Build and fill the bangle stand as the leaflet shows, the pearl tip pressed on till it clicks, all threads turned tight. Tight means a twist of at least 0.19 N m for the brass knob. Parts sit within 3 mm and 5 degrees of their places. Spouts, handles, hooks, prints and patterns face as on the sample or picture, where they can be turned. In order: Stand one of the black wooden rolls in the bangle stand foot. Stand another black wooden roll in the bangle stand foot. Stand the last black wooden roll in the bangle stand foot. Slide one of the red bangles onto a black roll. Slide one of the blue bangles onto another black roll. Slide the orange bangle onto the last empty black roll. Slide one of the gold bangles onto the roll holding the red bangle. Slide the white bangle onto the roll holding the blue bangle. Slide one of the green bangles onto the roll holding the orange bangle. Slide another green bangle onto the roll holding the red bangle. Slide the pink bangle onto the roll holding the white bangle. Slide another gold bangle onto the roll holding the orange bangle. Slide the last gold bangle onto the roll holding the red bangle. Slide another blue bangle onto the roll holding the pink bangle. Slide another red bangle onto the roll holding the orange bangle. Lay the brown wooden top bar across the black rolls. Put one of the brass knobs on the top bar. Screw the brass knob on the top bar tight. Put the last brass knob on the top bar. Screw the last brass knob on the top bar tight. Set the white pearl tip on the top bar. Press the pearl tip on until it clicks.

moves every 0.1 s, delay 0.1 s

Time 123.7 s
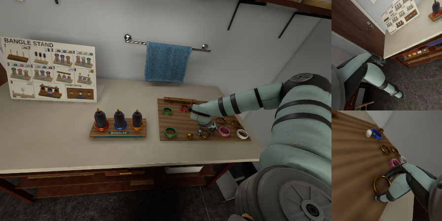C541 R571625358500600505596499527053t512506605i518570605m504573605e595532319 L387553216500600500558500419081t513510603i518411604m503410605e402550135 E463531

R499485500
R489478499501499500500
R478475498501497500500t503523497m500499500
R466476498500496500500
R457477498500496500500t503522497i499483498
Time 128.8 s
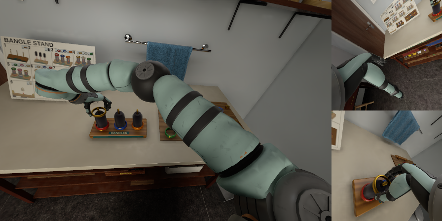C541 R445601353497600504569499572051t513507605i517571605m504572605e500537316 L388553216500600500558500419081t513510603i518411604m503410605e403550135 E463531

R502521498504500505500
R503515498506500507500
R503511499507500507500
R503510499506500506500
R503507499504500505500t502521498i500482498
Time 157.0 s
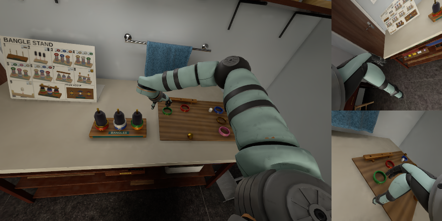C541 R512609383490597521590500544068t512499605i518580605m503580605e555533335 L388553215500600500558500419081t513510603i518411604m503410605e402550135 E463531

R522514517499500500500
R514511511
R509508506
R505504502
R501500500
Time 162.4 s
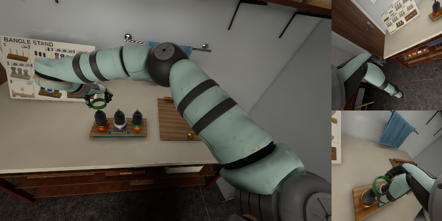C541 R446589354486598514570500572052t512506604i518571605m504571606e508527319 L388553216500600500558500419081t513510603i518411604m503410605e403550135 E463531

Rm500496499
hold
R501498500
Rt501512500i499492500
hold
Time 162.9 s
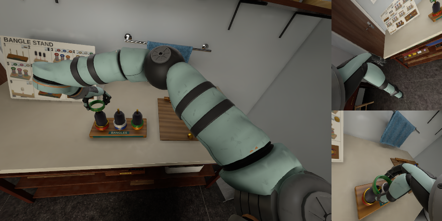C541 R445591353485598514570500572052t512506604i518571605m504571605e506528319 L388553216500600500558500419081t513510603i518411604m503410605e403550135 E463531

Rt502512500
Rt502516499i499490499m500495500
Rt502520498i499487498m500494499
Rt501521498
Ri499487499m501494499
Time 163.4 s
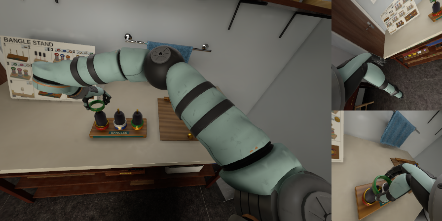C541 R445591353485598514570500572052t512506605i518570605m503571605e506528319 L388553216500600500558500419081t513510603i518411604m503410605e403550135 E463531

Rt501519498i499488499
Rt501518498
R502498500i499489499
Rt501517498
Rm500495500
R502499500t501516499i499490499
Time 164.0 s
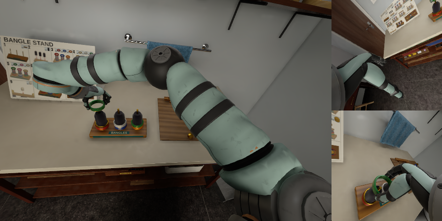C541 R445590353485598514570500572052t512506604i518570605m504571605e506528319 L388553216500600500558500419081t513510603i518411604m503410605e403550135 E463531

Rt501514499m500496499
R502504499t501513499i500492499m501496499
R502512499t501512500i500492500
R502522500
R501530500t500512500
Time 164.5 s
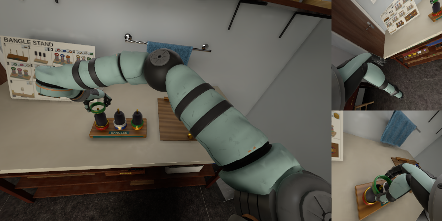C541 R445595353485598514570500572052t513506604i518571605m504571605e506530319 L388553216500600500558500419081t513510603i518411604m503410605e403550135 E463531

R501531500t500515499i499491499
R502530500t501520498i499487499m500494500
R502525499t501521497e497522501
R502518499m500493499
R502510499t501519498
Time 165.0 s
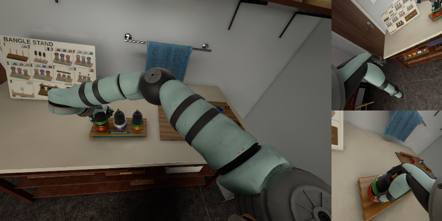C541 R445611353485598514570500572052t512507604i518571605m503571606e504541320 L388553215500600500558500419081t513510603i518411604m503410605e403549135 E463531

Rt501517499i499488499m501494499
Rt501514499i499490499m501495499
R501499500t501512499i499491499m501496499
Ri499492499
Rm500496500
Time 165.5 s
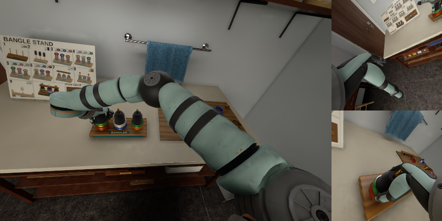C541 R445613353485598514570500572052t512506604i518570605m504571605e504543320 L388553215500600500558500419081t513510603i518411604m503410605e403550135 E463531

Rt500507500i500496500m500498500
R502498499500499500500t500501500i500500501m500500501
Rt500499500i500501500m500501500
R502499500t500498500i500501500m500502500
R502494500t500498500i500502500m500502500
R502483500t500497500i500503500m500503500
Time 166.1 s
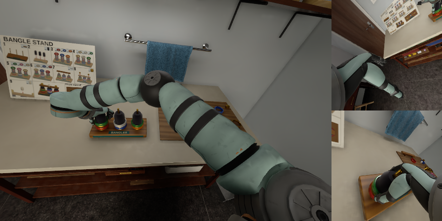C541 R445613353485598514569500572056t512504604i518572605m503572606e504543320 L388553215500600500558500419081t513510603i518411604m503410605e403550135 E463531

R501471500t500494500i500507500m500507500
R501461500t500496500
R509456500500501500500
R522456501
R535462502499501499500
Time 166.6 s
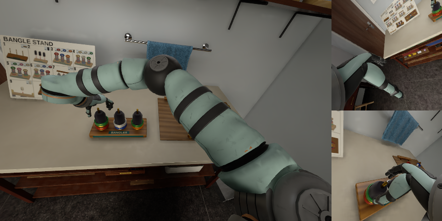C541 R447597353485598514569500572068t512499604i518579606m503579606e508532320 L388553215500600500558500419081t513510603i518411604m503410605e403550135 E463531

R544471503498502498500
R550482504498502498500e542483514
R554492504498502498500
R555500504498502498500
R555505504498502498500
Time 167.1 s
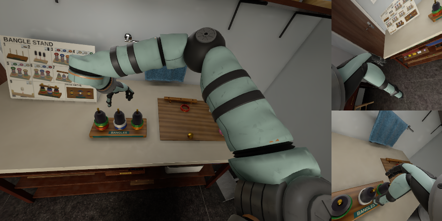C541 R470584355487598513571500570068t512499604i518580606m503580606e530519327 L388553215500600500558500419081t513510603i518411604m503410605e403550135 E463531

R556508504498502498500
R556510504498502498500
R555512504498502498500
R554512504498502498500
R553512503498502498500
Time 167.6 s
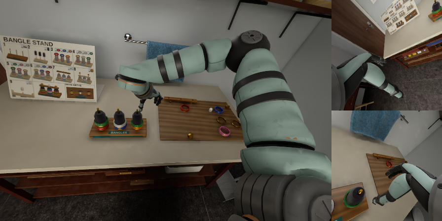C541 R500589357490599510573500568068t512499604i518580606m503580606e555518330 L388553215500600500558500419081t513510603i518411604m503410605e402550135 E463531

R553512503498502498500
R553512503498502498500
R553512504499502498500
R553512504499502498500
R553511503498502498500
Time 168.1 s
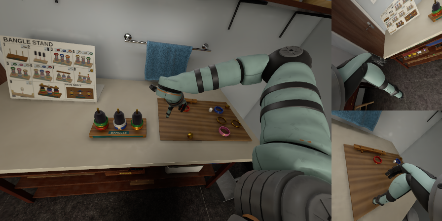C541 R529596359493600507576500566068t512499604i518580606m503580606e580522325 L388553215500600500558500419081t513510603i518411604m503410605e402550135 E463531

R553511503498502498500
R553512503499502498500
R553512503499502498500
R552512503498502498500
R552512504
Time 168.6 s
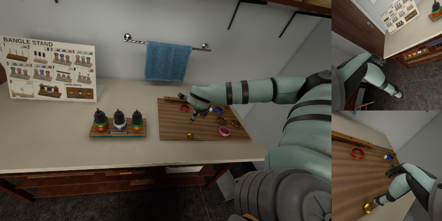C541 R558604361496600504578500563068t512499604i518580606m503580606e601528312 L387553216500600500558500419081t513510603i518411604m503410605e402550135 E463531

R553512504499502499500
R552512503499502499500e516501479
R549512502499502498500e511497484
R544512502e507496488
R537512502500501499500e504499493
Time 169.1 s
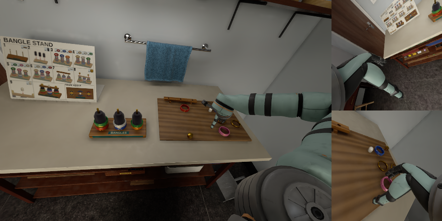C541 R586611363499600501580500560068t512499604i518580606m503580606e612530300 L387553216500600500558500419081t513510603i518411604m503410605e402550135 E463531

R528510502e502500496
R517508501e498498502
R509506500
hold
R501499499
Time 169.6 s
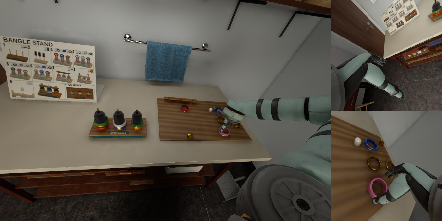C541 R600617364500600501580500559068t512499604i518580606m503580606e613529298 L387553216500600500558500419081t513510603i518411604m503410605e402550135 E463531

hold
R500499499499500500500
hold
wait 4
R500498498
hold
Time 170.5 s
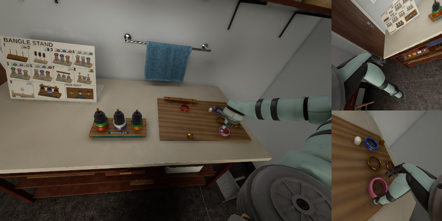C541 R600618364500600500580500560068t512499604i518580606m503580606e613529298 L387553216500600500558500419081t513510603i518411604m503410605e402550135 E463531

hold
hold
R500506499
R501512499
R501513499
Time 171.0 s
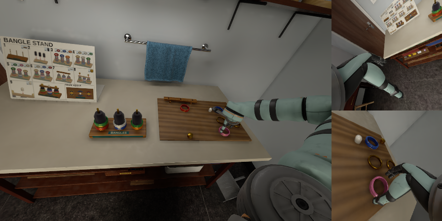C541 R600620363500600500580500559068t512499604i518580606m503580606e612529299 L387553216500600500558500419081t513510603i518411604m503410605e402550135 E463531

R500511499
R501506499
hold
R500498499
hold
Rt500504500i500498500m500498500
Rt500506500i500496500m500492500
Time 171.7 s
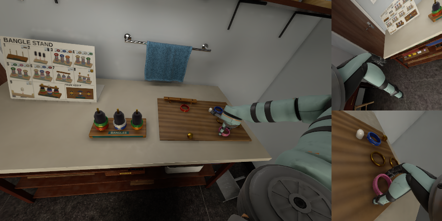C541 R600624363500600500580500559068t512499604i518579606m503580606e610530302 L387553216500600500558500419081t513510603i518411604m503410605e402550135 E463531

Rt500506500i500496500m500496500
Rt500506500i500496500m500495500
Rt500505500i500496500m500496500
Ri500496500
Rt500503500i500499500m500499499
Rt501511500i500495500m500498499
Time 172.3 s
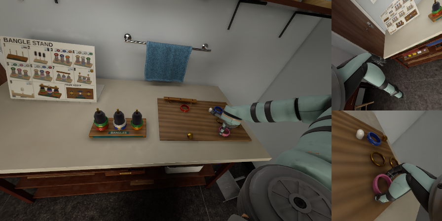C541 R600624363500600500580500560054t513506604i518573605m503573606e610530302 L387553216500600500558500419081t513510603i518411604m503410605e402550135 E463531

Rt501518499i499490500m500495499
Rt501520498i499488500m500494500
Rt501520497i499487499m500492499
hold
Ri500486499
Ri500487499
Rt501518498i500488499
R500497499t500514499i500491500m500494500
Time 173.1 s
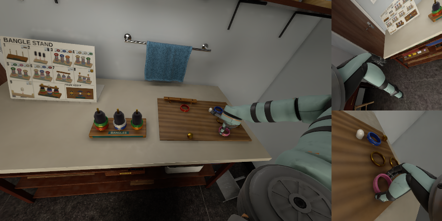C541 R600624363500600500580500560051t513509604i518573605m503572605e610530302 L387553216500600500558500419081t513510603i518411604m503410605e402550135 E463531

R500491499t500513499i500492500m500495500
R499483499t500511499i500493500m500496500
R490479498t500511499
R478479498t501515499i499491500m501494499
R465480498500500499500t501516498i499490499
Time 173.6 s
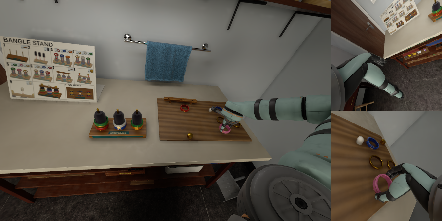C541 R596617363500600500580500560052t512508604i518573605m503573606e612529299 L387553216500600500558500419081t513510603i518411604m503410605e402550135 E463531

R456481497
R451482496500500500500t501517498i500489499
R450483496t501516498i500490500
R451483496t501515498i500491500
R451483496t501513499i499492500m500495499
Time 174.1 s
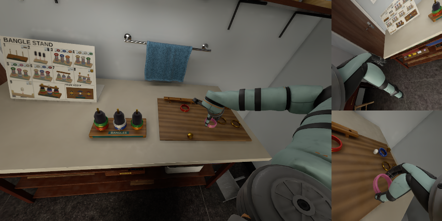C541 R571608362501600500580499559052t512508604i518573605m504572605e607529307 L387553216500600500558500419081t513510603i518411604m503410605e402550135 E463531

R450484496i499492500
R450484497t501512499
R450484497e464497526
R451484496t501513499
R451483496
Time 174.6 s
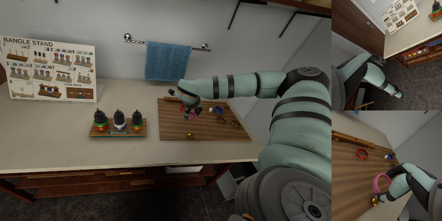C541 R543599360501600500580499559052t513508604i518573605m504572605e592529320 L387553216500600500558500419081t513510603i518411604m503410605e402550135 E463531

R451484496t500514499i500491500
R451484496
R450484496
R450485497t501515499
R451485497t501516499i499490500
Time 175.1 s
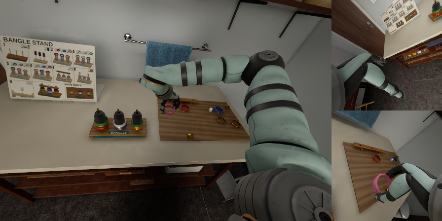C541 R516591358501600500581499559052t512508604i518573605m504572605e569526330 L388553215500600500558500419081t513510603i518411604m503410605e402550135 E463531

R451485496m500494500
R450486496501501501500t501517498
R450489496t501519497i500488499m500493499
R450492496t501520497i500487499
R452497497
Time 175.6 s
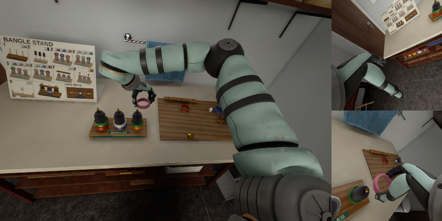C541 R487584357501600500581499558051t512508604i518573606m503572605e542524332 L388553215500600500558500419081t513510603i518411604m503410605e403550135 E463531

R456502497t501519497i499488499
R464508497t501517498i499490499m500494499
R472513498t501515499i499491500
R483512499t501513499i500492500m500495500
R491510500t501511499i500493500m501496500
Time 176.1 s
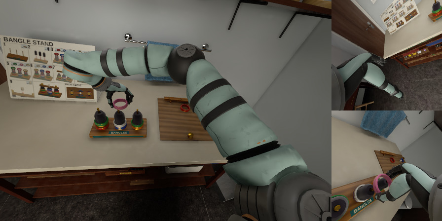C541 R466588355501600500581499558052t512508604i518573605m503572605e519528326 L388553215500600500558500419081t513510603i518411604m503410605e403550135 E463531

R497505500t501513499i500492500
Rt501515498i499490499m500494499
Rt501517498m500494499
hold
Rt501516499
Rt501514499i500492500m500495500
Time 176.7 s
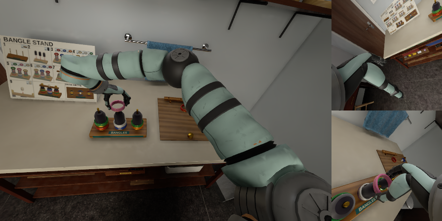C541 R464591355500600501581499559052t512508604i517573605m503572605e516531326 L388553215500600500558500419081t513510603i518411604m503410605e403550135 E463531

Rt501513499
Rt501512499i500493500m500496500
Rt501513499i500492500m501495499
Rt501514499i500491500
Rt501515498
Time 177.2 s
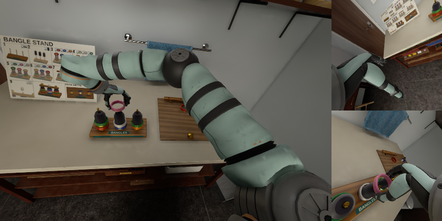C541 R464591355500600501581499559052t513508604i518573605m503572606e516531326 L388553215500600500558500419081t513510603i518411604m503410605e403550135 E463531

hold
R502499500i499490500
hold
Rt501514499i499491500
R502498500
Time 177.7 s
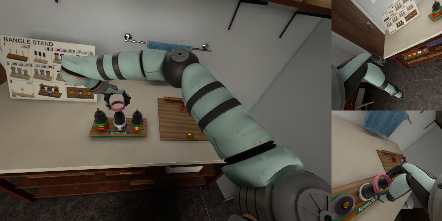C541 R464591355500600501581499559052t513508604i518573605m504573605e516531326 L388553215500600500558500419081t513510603i518411604m503410605e403550135 E463531

hold
hold
R501508499t501515499
R501517498i500490500
R502525499t501516498m500494499
R502529499t501517498i499489499
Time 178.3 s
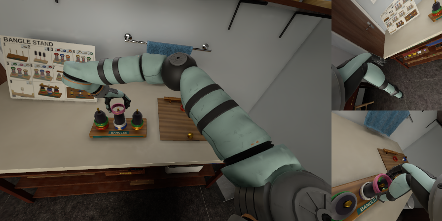C541 R464596355500600501581499559052t513508604i518573606m504573605e516533326 L388553215500600500558500419081t513510603i518411604m503410605e403550135 E463531

R502529499t501519497i499488499m500493499
R502526500
R501519499t501518498
R501512499t501516499i500490500m500494500
R502506500t501514499i500491500m500495500
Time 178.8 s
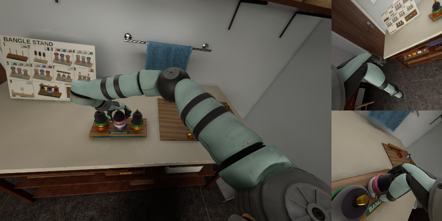C541 R464610355500600501581499559051t513508604i518573605m503572605e515543327 L388553215500600500558500419081t513510603i518411604m503410605e403550135 E463531

Rt501512499i500493500m500496500
Rt501511499
Rt501515498i499490499m500494499
Rt501512499i499492500m500495500
Rt500504500i500497500m500499500
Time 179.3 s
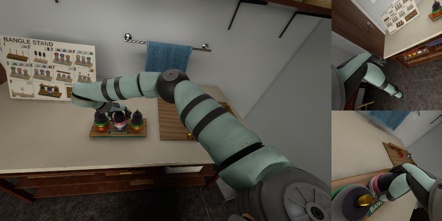C541 R465612355500600501581499559052t513508604i518573605m503572605e515544327 L388553215500600500558500419081t513510603i518411604m503410605e403550135 E463531

R502499500500499500500t500499500i500501500m500501500
Rt500499500i500502500m500502500
R501497499t500498500i500502500m500502500
R501488499500501500500t500498500i500503500m500503500
R502477500t500493500i500505500m500505500
